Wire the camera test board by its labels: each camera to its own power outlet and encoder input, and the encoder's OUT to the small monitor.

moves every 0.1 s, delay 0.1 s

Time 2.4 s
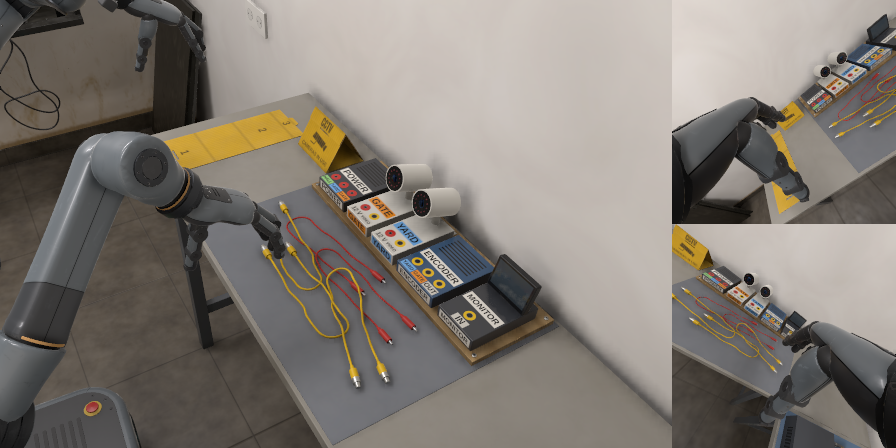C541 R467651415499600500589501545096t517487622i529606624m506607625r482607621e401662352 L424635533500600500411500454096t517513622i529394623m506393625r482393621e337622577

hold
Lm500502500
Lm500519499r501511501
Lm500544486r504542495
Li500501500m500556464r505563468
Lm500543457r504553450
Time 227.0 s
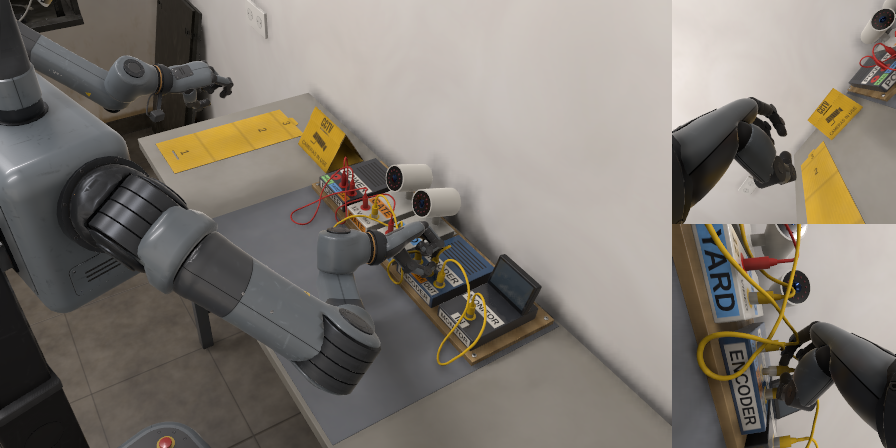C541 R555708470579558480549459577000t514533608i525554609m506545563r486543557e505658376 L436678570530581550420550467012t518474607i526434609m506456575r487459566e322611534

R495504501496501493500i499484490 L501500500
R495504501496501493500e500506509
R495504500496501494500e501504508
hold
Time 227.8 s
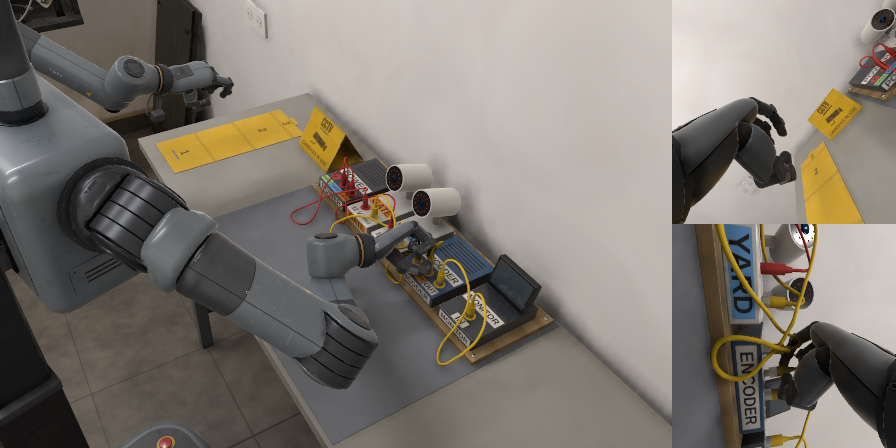C541 R553709470585546475546457578000t513534608i525555610m506545563r486543557e505661380 L436678570530581550420550467012t518474607i526434609m506456575r487459566e322611534

hold
Rt507519490i499481487
Rt508524486i498477482
R498504497t508525485
R498505496i498476481
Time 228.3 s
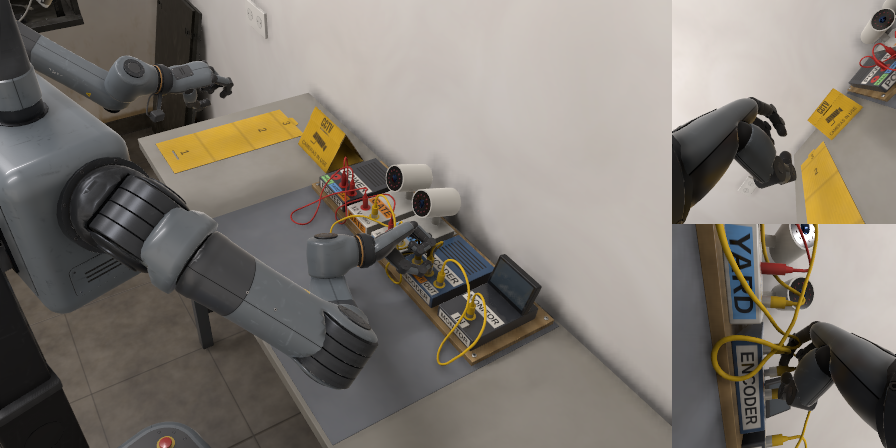C541 R553709470585545475546457578000t513534608i525555610m506545563r486543557e505661380 L436678570530581550420550467012t518474607i526434609m506456575r487459566e322611534

R498505496
R498506495
R498508494
R499510493
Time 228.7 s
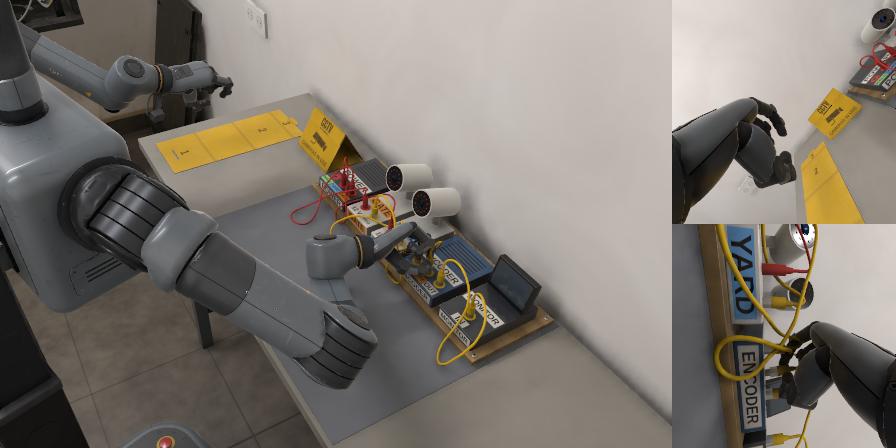C541 R553709470586545475546456577000t512536607i525555610m506545563r486543557e505661380 L436678570530581550420550467012t518474607i526434609m506456575r487459566e322611534

R499512493
R500514492
R500515491 L502500499
R500515491
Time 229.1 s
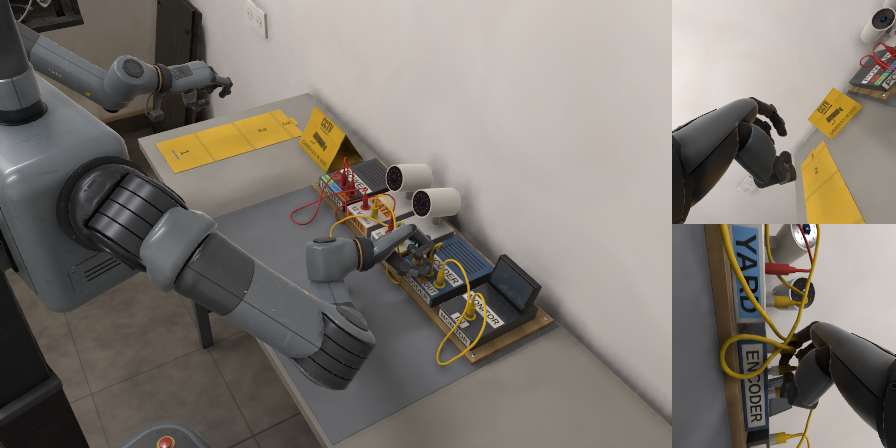C541 R553710470586545476545455577000t511537607i525556610m506545563r486543557e504662380 L435678571530581550420550467012t518474607i526434609m506456575r487459566e322611534

R500515491
R500515491 L502499498
hold
hold
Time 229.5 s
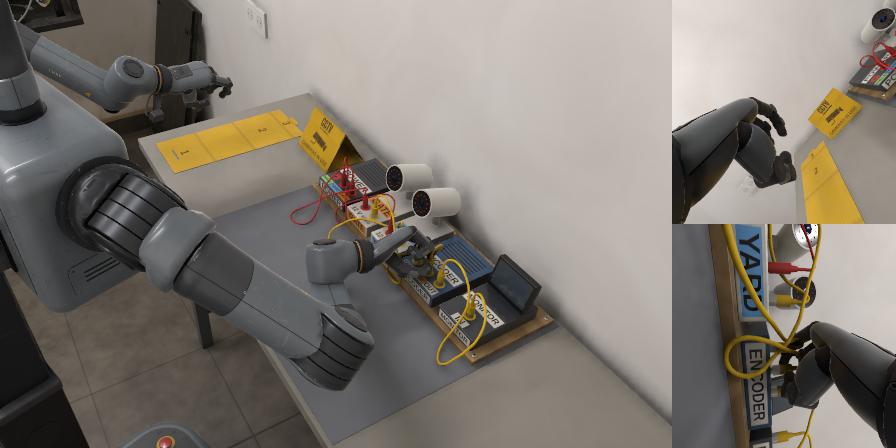C541 R553711470586545476545455577000t510538606i525556610m506545563r486543557e504662380 L435678570530581550420550467012t518474607i526434609m506456575r487459566e322611534

hold
hold
R499514492
R498515492 L502499499
R498515491
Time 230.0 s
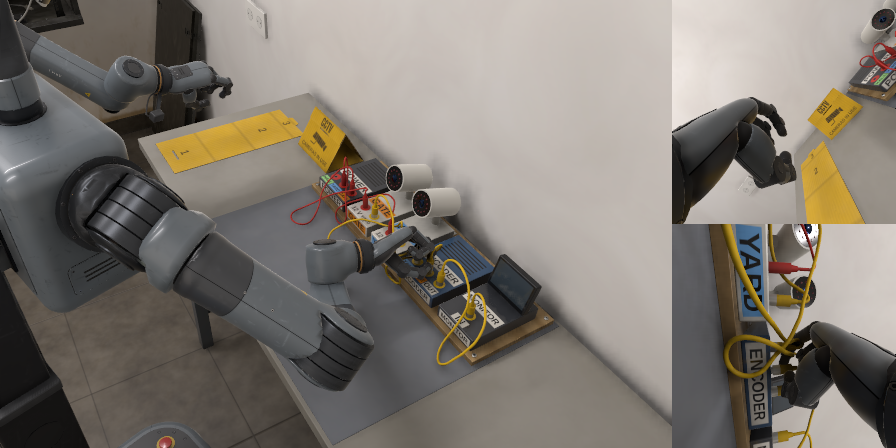C541 R553711470586545476545455577000t510538606i525556610m506545563r486543557e504662380 L435678570530581550420550467012t518474607i526434609m506456575r487459566e322611534

hold
R499515491
R499515492 L501499499
hold
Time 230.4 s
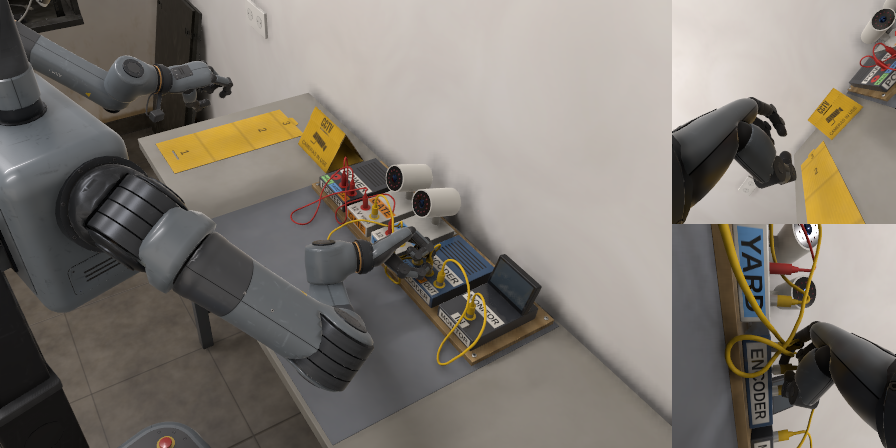C541 R553711469586545476545455577000t510539606i525557610m506545563r486543557e504662380 L436678570530581550420550467012t518474607i526434609m506456575r487459566e322611534

hold
hold
R499510494t510518489i498475482
R500505496t510517490i498476483
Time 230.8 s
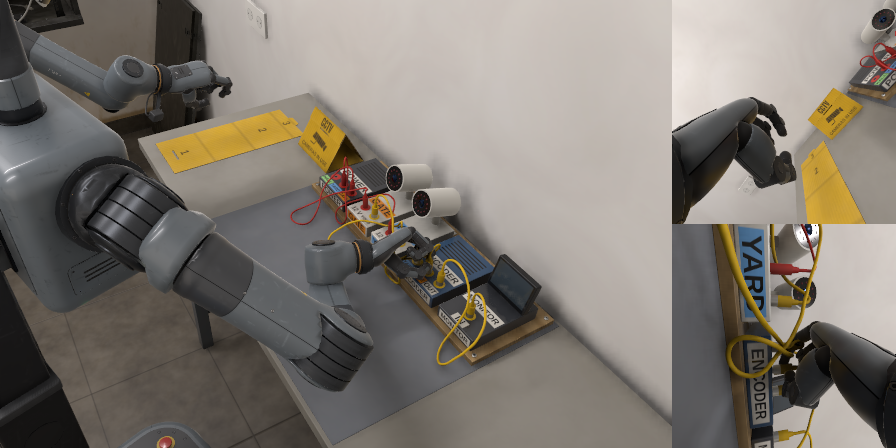C541 R552711470586545475545455577000t510539606i525557611m506545563r486543557e504662380 L435678570530581550420550467012t518474607i526434609m506456575r487459566e322611533

R500503497t510516491i498477484
R500501497t510515492i498478486
R500501497t509509495i499485490m500499503r500499502
Rt506498500i500499496m500498507r500498506 L500500499
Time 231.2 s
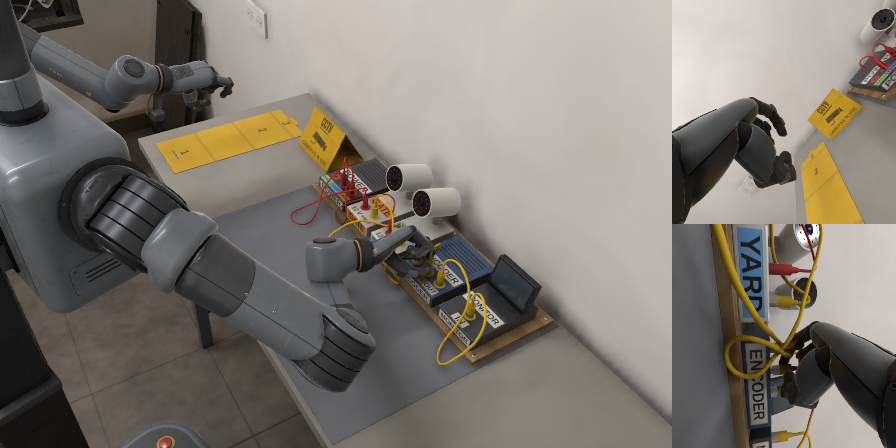C541 R553711470585546475546457578000t511537607i525556611m506545563r486543557e504662380 L436678570530581550419549467012t518474607i526434609m506456575r487459566e322611533

Rt505491501i501509498m500500507r500499506
Rt505490502i501511499m500499508r500499506
Rt504490502i501510500m500500506r500499505
Rt502495500i501506500
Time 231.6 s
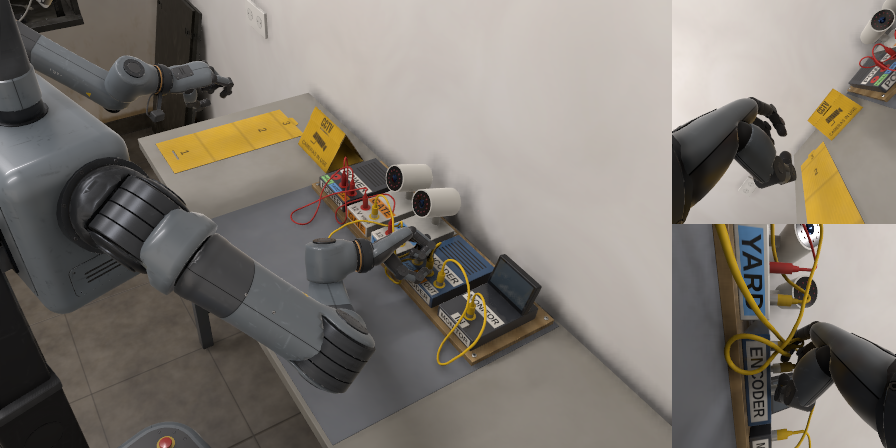C541 R553711469585546475546457578010t516528608i526565609m506543572r487541564e504662380 L436678570530581550419550467012t518474607i526434609m506456575r487459566e322611534

Rt500499499
hold
R501498500498500502500
R502495500496499505500i500499500
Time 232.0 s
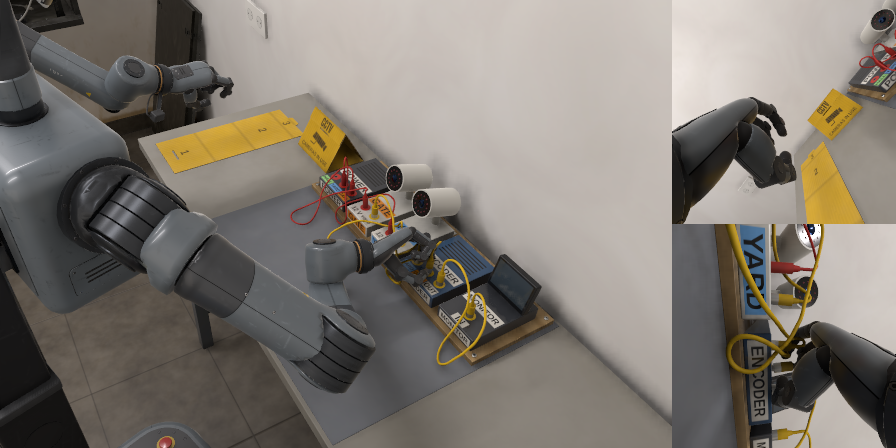C541 R553711469585546474546458578014t517526608i526569609m506543575r487540566e504662380 L436678570530581550419550467012t518474607i526434609m506456575r487459566e322611534

R503494500495499506500
R502494500495500505500i500498500
R501496500497500503500i500498500
hold
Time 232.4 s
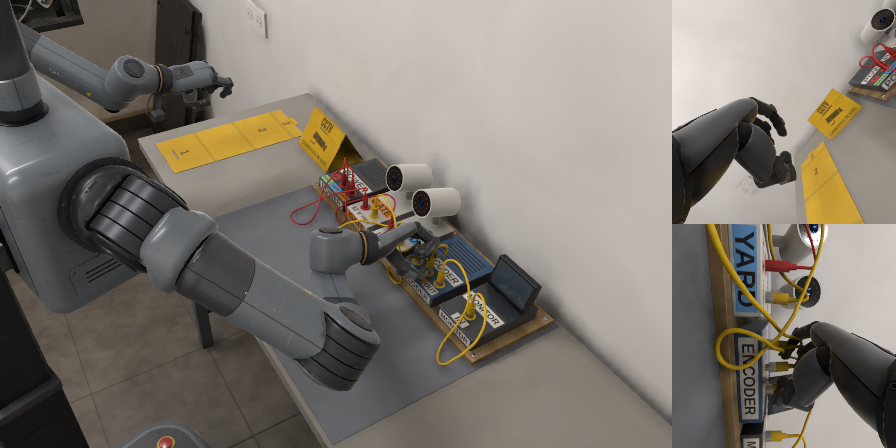C541 R553709469582550472548467581013t517526608i526568609m506543575r487540566e505659379 L436678570530581550420550467012t518474607i526434609m506456575r487459566e322611534

Rm500501500
Rt501502500i500498501
Rt500504500i499495501
Rt500504500i499495500
Ri500494500
Rt500502500i499494500
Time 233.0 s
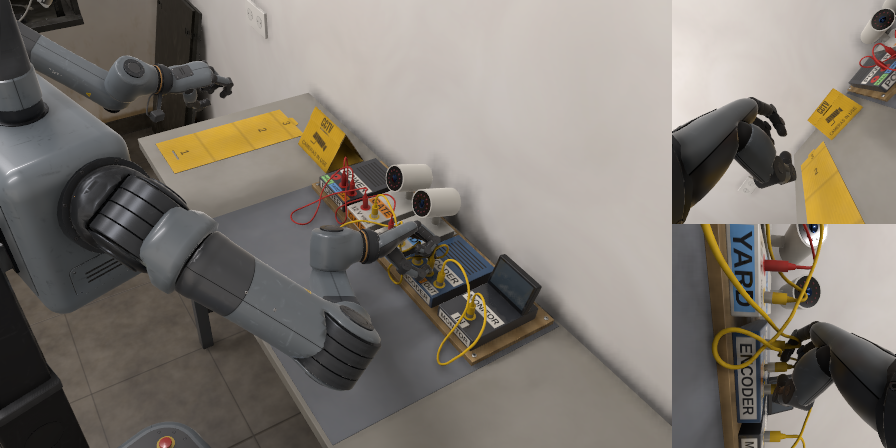C541 R553709469582550472548467581008t517529608i525563610m506544575r487540566e505659379 L436678570530581550420550467012t518474607i526434609m506456575r487459566e322611534

Rt500502500i499494500
Ri500499499
Rt500503500
Rt500499499i500498499
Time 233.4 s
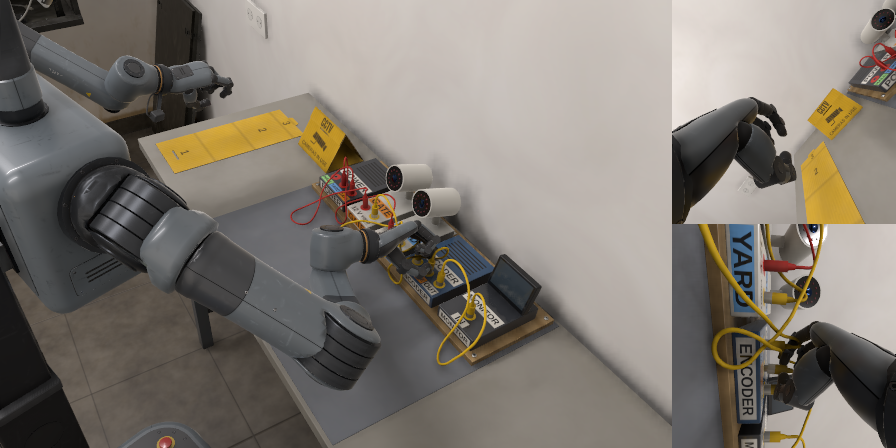C541 R553709469582550472548467581003t517531608i525558610m506544575r487540566e505659379 L436678570530581550420550467012t518474607i526434609m506456575r487459566e322611534

Rt501505497i499492497m500499499r500501499
Rt502510495i499487494m500500497r500500497
hold
Rm500500497r500500497
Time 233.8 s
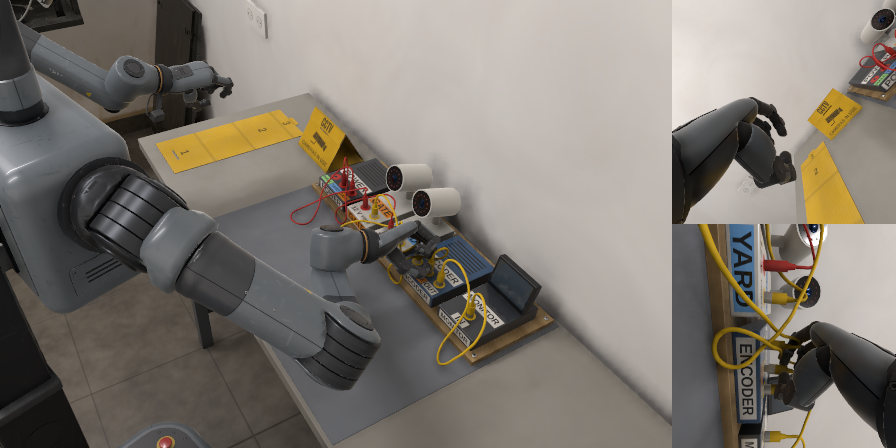C541 R553709469582550472548467581002t517532607i525556609m506544574r487540565e505659379 L436678570530581550420550467012t518474607i526434609m506456575r487459566e322611534

Rt502511495i499488494m500500497r500500497
Rt502512495i499488493m500500497r500500497
Rt502514494i499487492m500500497r500500497
Ri499486491m500500497r500500497
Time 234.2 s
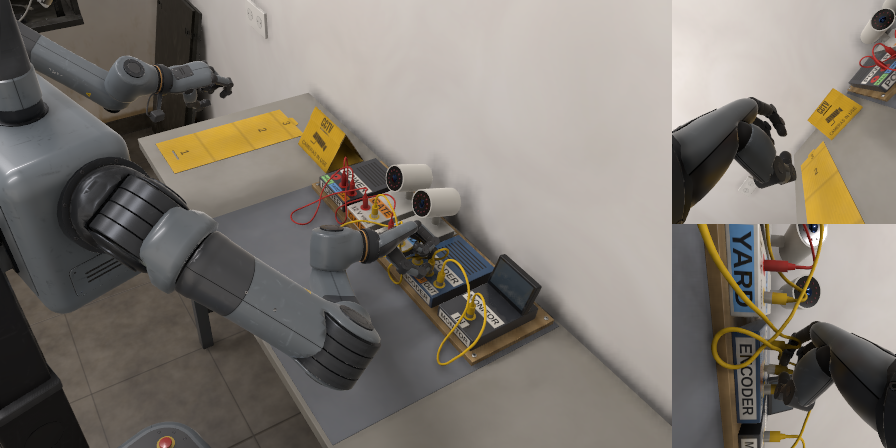C541 R553709469582550472548468581002t517532608i525556609m506544570r487540562e505659379 L436678570530581550420550467012t518474607i526434609m506456575r487459566e322611534

Rt503516492i499485490m500500497
Ri499484490m500500497r500501498
Rm500500497
Rt504516492r500501499
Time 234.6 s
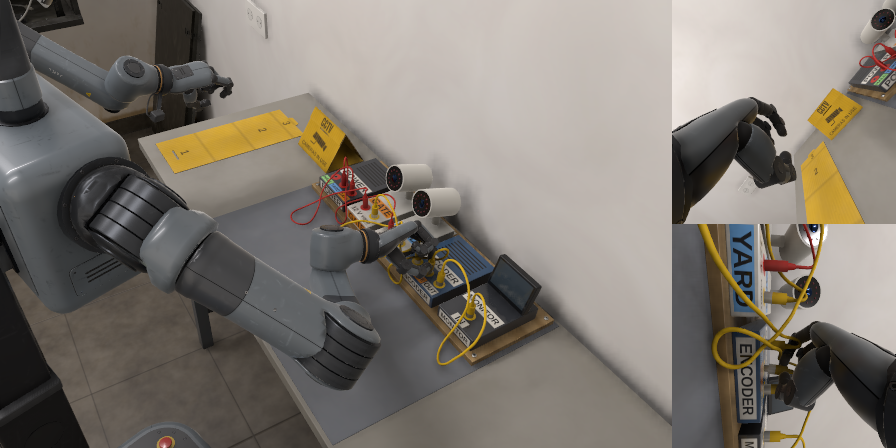C541 R553709469582550471549468581001t516533608i525556610m506544566r487540558e505659379 L436678570530581550420550467012t518474607i526434609m506456575r487459566e322611534

Rt505519490i499481487m500501498r500501499
R499501500t506527484i498475479r500501499
Rt506528483i498474478r500501499
R498502500t507528482
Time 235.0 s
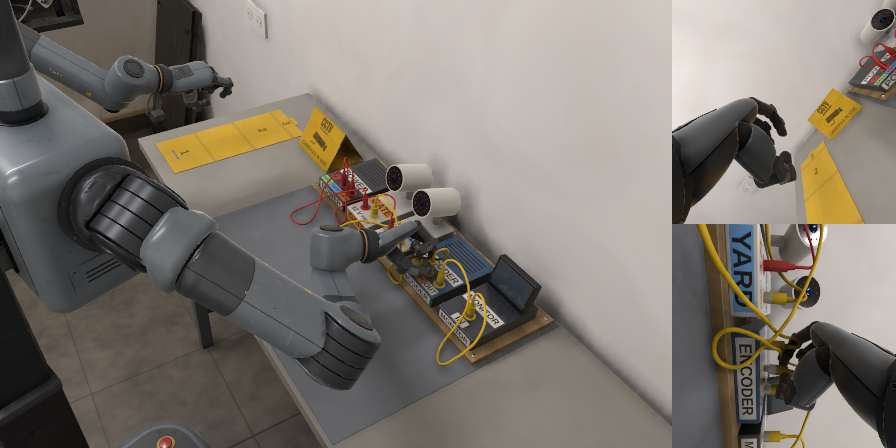C541 R553709469582550471549467581001t515533608i525555610m506545563r487542557e505659379 L436678570530581550420550467012t518474607i526434609m506456575r487459566e322611534

R497503500t507528482i498473477
R498505499
R499506498
R499508497t509527482i498471475
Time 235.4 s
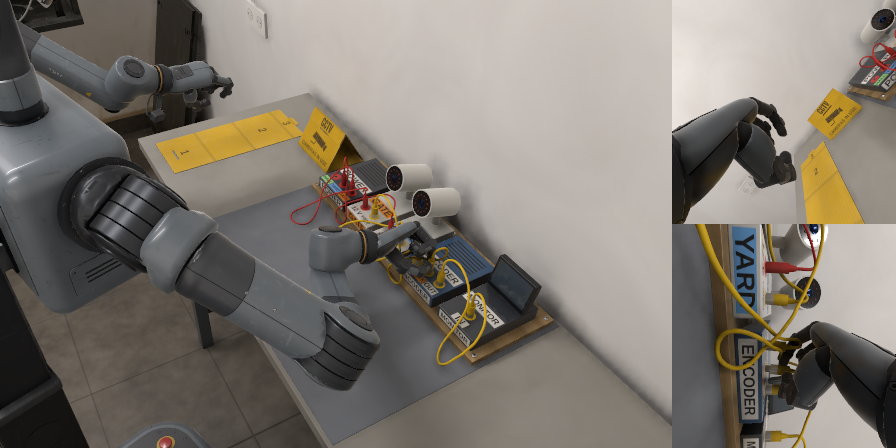C541 R553709469582550472548467581000t513535608i525556611m506545563r486542556e505659379 L436678570530581550420550467012t518474607i526434609m506456575r487459566e322611534

R499509497
R499511496
R498512495
R498512494
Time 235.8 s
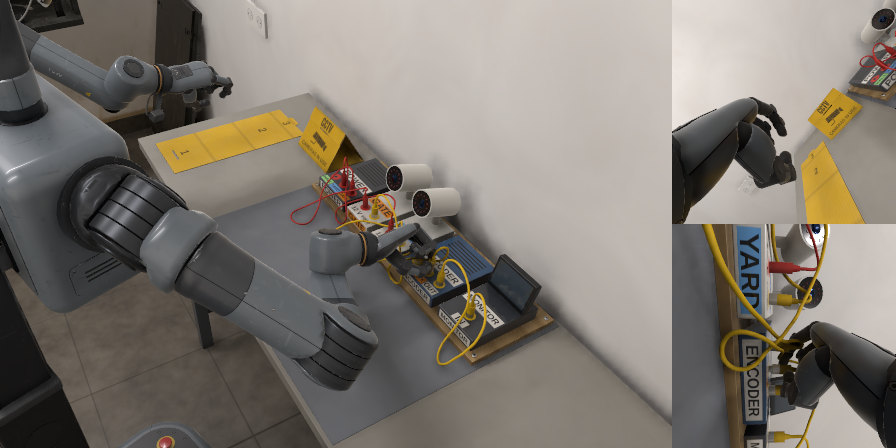C541 R553711469582550472548466581000t511537607i525557611m506545563r486542556e505660379 L436678570530581550420550467012t518474607i526434609m506456575r487459566e322611534

R498513493 L502499499
hold
R499513493498500502500
hold
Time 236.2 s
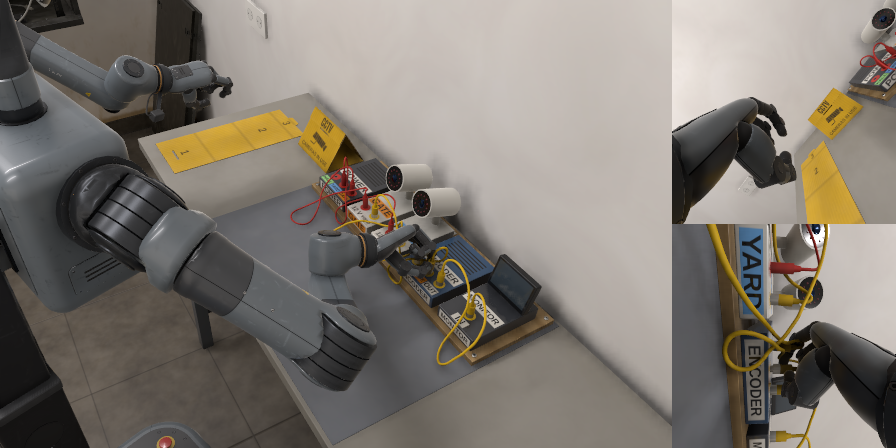C541 R553711469582550472548465580000t510538606i525557612m506545563r486542556e505660379 L436678571530581550420550467012t518474607i526434609m506456575r487459566e322611534

hold
R499512493
hold
hold
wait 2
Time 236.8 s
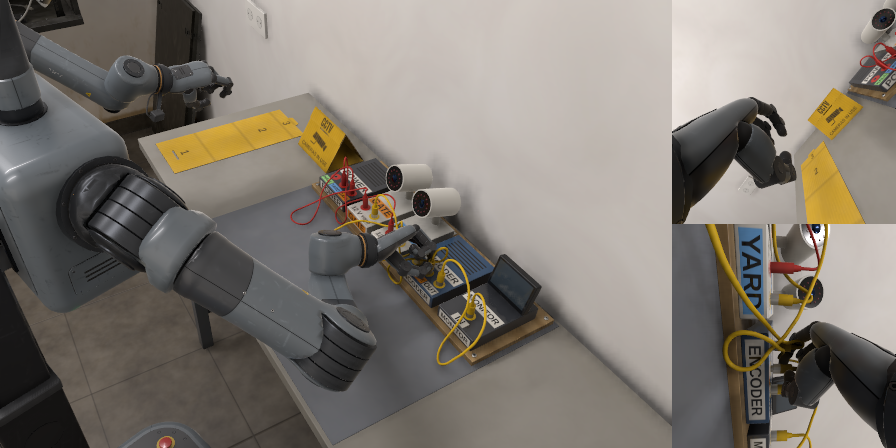C541 R553711469582551472549466580000t510539606i525557612m506545563r486542556e504661379 L436678570530581550420550467012t518474607i526434609m506456575r487459566e322611534

hold
hold
R500510493
R500508494
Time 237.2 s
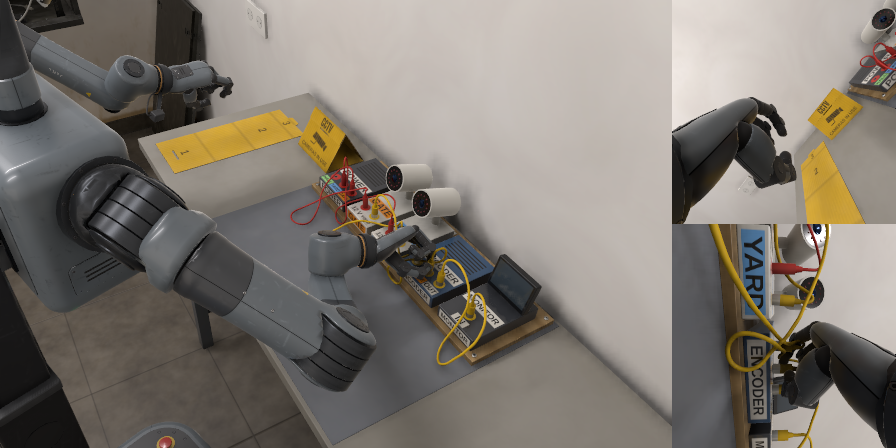C541 R553712469582551472549466580000t510539606i525558612m506545563r486542556e504661379 L436678571530581550420550467012t518474607i526434609m506456575r487459566e322611534

R500504496e502496500
R500501497
R499499498 L500500499
R499498499t511523484i498470475
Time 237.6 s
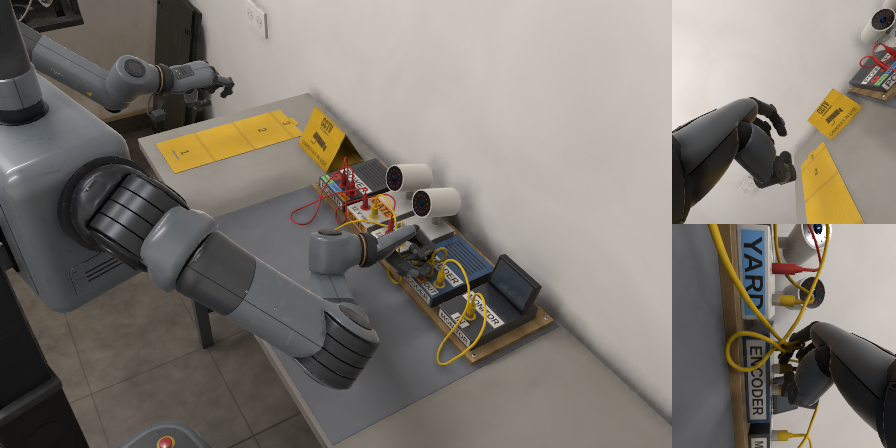C541 R553711469581551472549467581000t511538607i525557612m506545563r486542556e505660379 L436678570530581550419549467012t518474607i526434609m506456575r487459566e322611534

Rt509513493i499481486m500499504r500499503
R499498498t506498500i500499495m500500506r500499505
Rt504489500i501509497m500498508r500497507 L499499499
Rt505488500i501510497m500500506r500498507
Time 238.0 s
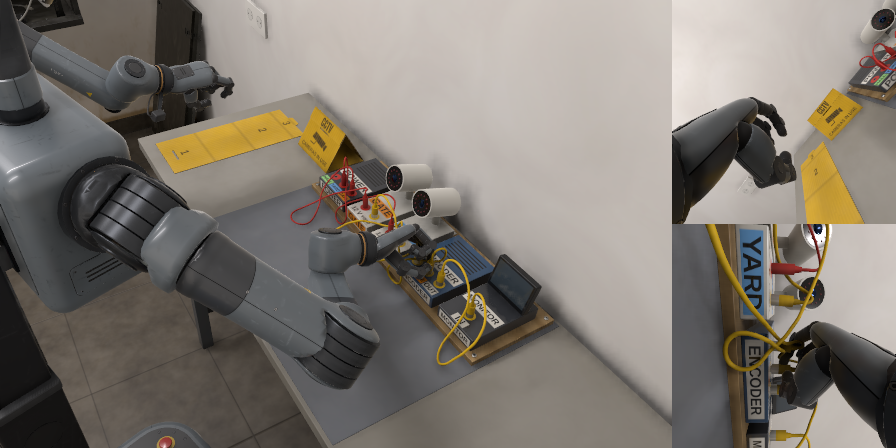C541 R553711469581551471549467581000t514536607i525558610m506545568r487541560e505660379 L436678570530581550419549467012t518474607i526434609m506456575r487459566e322611534

Rt504489501i501509499m500500505r500500506
Rt502496501i501506500m500500504r500501503
hold
Rt499502499
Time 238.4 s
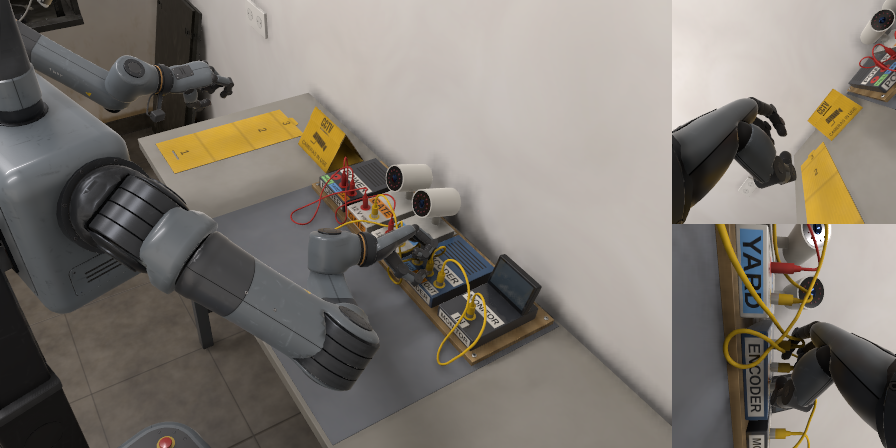C541 R552711469581551471549468581015t518525608i526568608m506544574r487540567e505660379 L436678570530581550419550467012t518474607i526434609m506456575r487459566e322611534

Rt499501499
Ri500499501
hold
Ri500498500
hold
Rt500503501i499496500
Rt500504500i499495500
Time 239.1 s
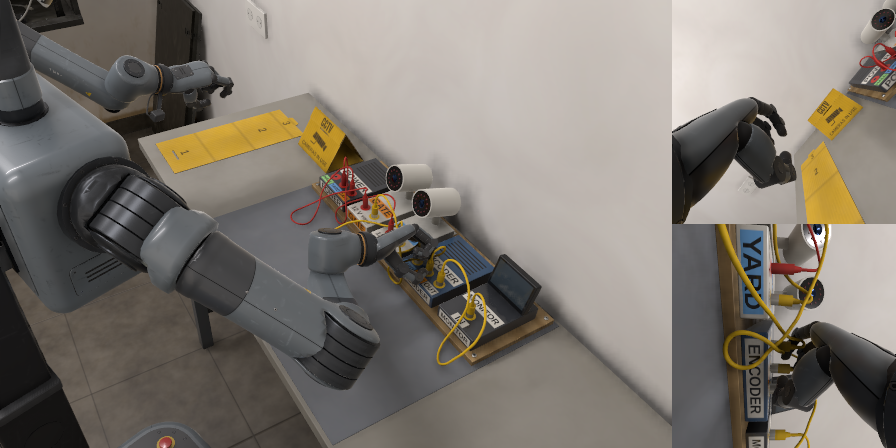C541 R552711469581551471549468581013t517526607i526567609m506544575r487541566e505660379 L436678570530581550420550467012t518474607i526434609m506456575r487459566e322611534

R499500500t501501500i500498500m500500499
Rt500498500i500502500m500501500
R500500500m500501500
R502499499m500500501
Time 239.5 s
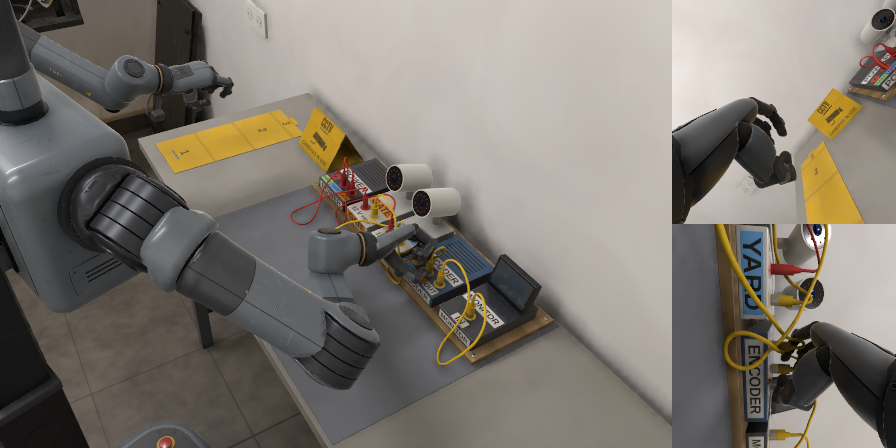C541 R552711469581551471549468581011t517527608i526565609m506544575r487541566e505660379 L436678570530581550420550467012t518474607i526434609m506456575r487459566e322611534

R503497499
R504496499i500501500
R503497499m500500499
Ri500499500
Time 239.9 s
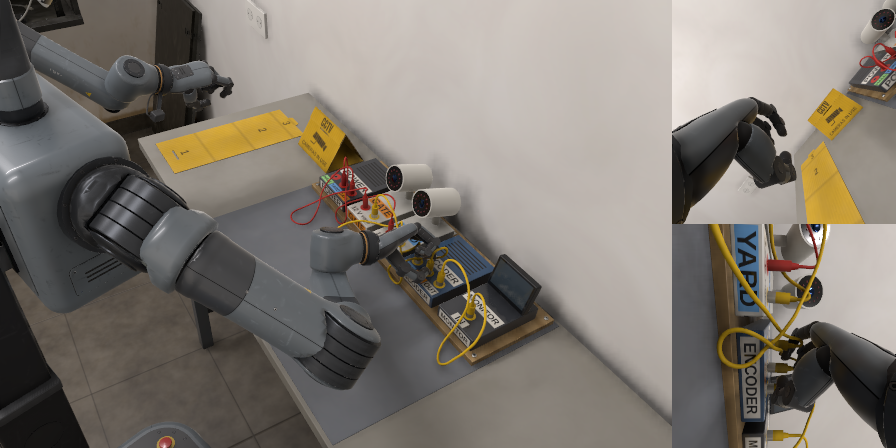C541 R553710469581551471549468581013t517526608i526567609m506544575r487541566e505659379 L436678570530581550420550467012t518474607i526434609m506456575r487459566e322611534

Ri500499500
Rt500502500
Rt500505500i499495500
hold
Ri499495500
Ri499495500
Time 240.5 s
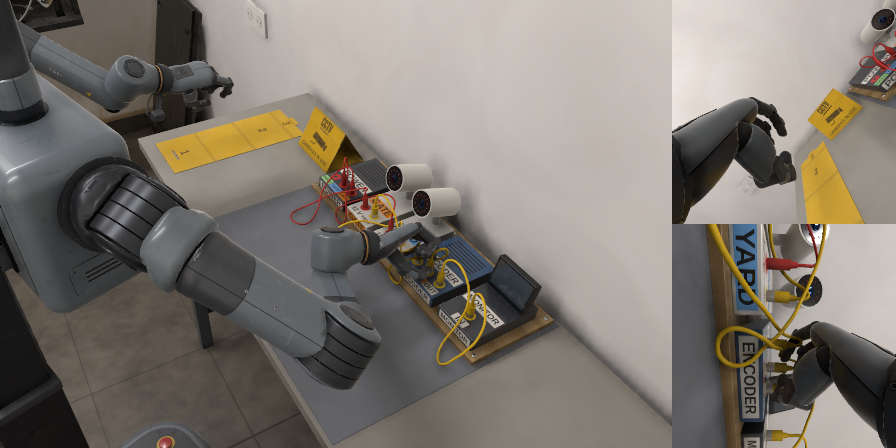C541 R554710469581551471549468581007t517530608i525563609m506544575r487541566e505659379 L436678570530581550420550467012t518474607i526434609m506456575r487459566e322611534

Rt500501500i499495500
Rt500502500i500497500
Rt500503500i500501500
Rt500501500i500501499
Rt501504498i500494497r500500499
Rt501508495i499488494m500500497r500500497
R501500500t501508496i499489495
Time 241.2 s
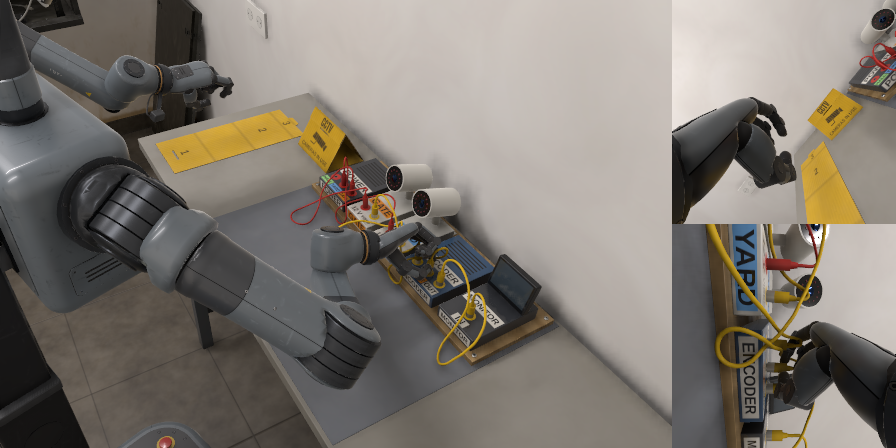C541 R554710469581551471549468581003t517533608i525560609m506544574r487541566e505659379 L436678570530581550420550467012t518474607i526434609m506456575r487459566e322611534

Rt501509496i499489495m500500497r500500497
Rm500500497r500500497
Rt501506498i499493497m500500497
Rt501508497i499491496m500500497r500500497
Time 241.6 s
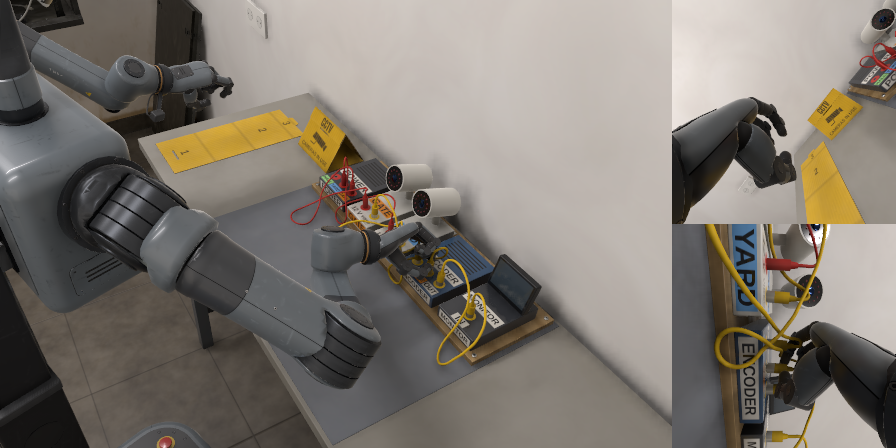C541 R554710469581551471549468581001t517533607i525557609m506544571r487541563e505659379 L436678570530581550420550467012t518474607i526434609m506456575r487459566e322611534

Rt502510495i499489494m500500497r500500497
Rt502513494i499487493m500500497
R500500498t504520489i499480487m500500497r500501498
R499500498t505526484i498476481m500500497
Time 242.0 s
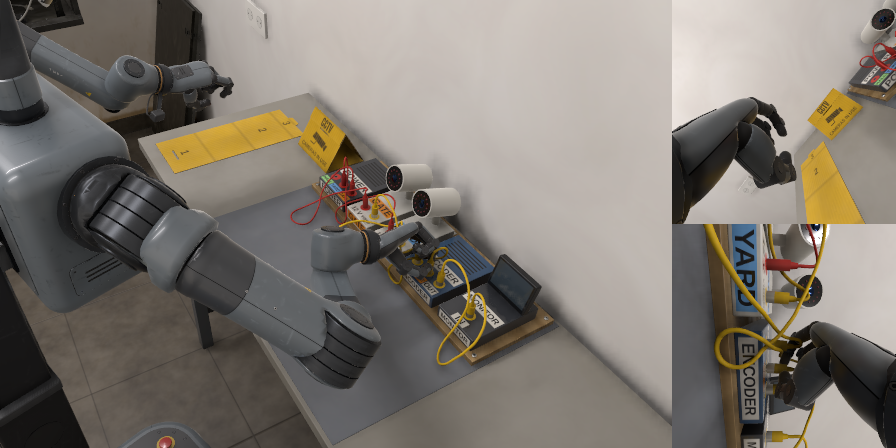C541 R554710469581551471549468581000t517534607i525557609m506544567r487541559e505659379 L436678570530581550420550467012t518474607i526434609m506456575r487459566e322611534

R499502498i498475481m500501498r500501498
R498503497t506526483r500501499
R498505496t506526483r500501499
R498507496i498474480m500500499
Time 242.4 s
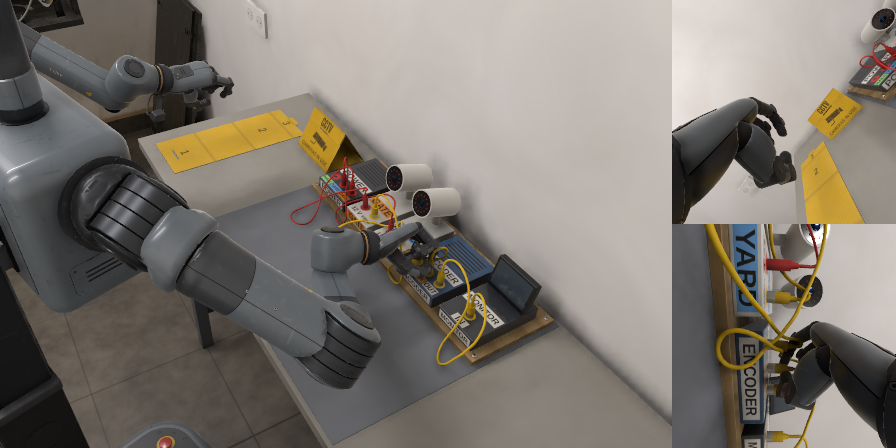C541 R554710469581551471549467581000t516535607i525557609m506545564r487542557e505659379 L436678570530581550420549467012t518474607i526434609m506456575r487459566e322611534

R498509494
R499511494
R499512493
R499512493
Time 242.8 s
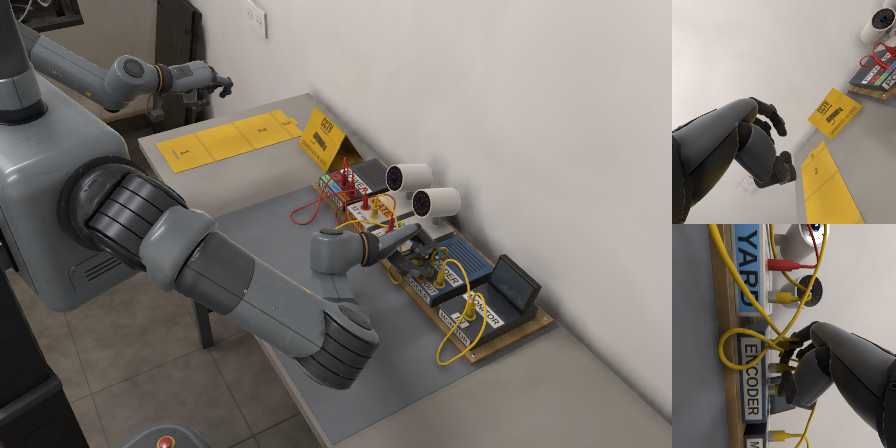C541 R554710469582550472549466581000t514536607i525557609m506545563r486543557e505659379 L436678570530581550420550467012t518474607i526434609m506456575r487459566e322611534

R499512492
R499512492 L502499498
hold
hold
R498512493
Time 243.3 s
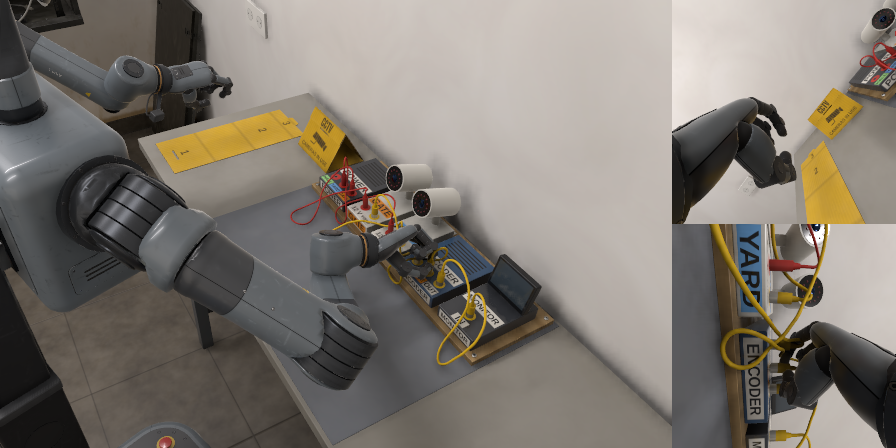C541 R553711469582550472549465580000t513538606i525558609m506545563r486543557e505660379 L436678570530581550420550467012t518474607i526434609m506456575r487459566e322611534

hold
R497512493
R496512494
hold
R497512494t509524484i498472478
R496512494 L500500499
